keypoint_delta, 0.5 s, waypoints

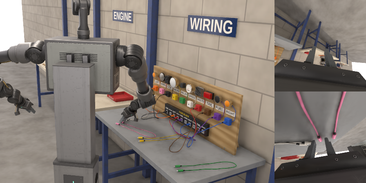R -87 840 2168, -49 76 42, -66 -1 -75, 30. L -713 727 2009, 27 71 66, -92 0 38, 30. Base. Camera 865, 1 27 96, 100 -3 0

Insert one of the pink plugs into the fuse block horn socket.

R500508500501499500501499500 L500500500 B500500500
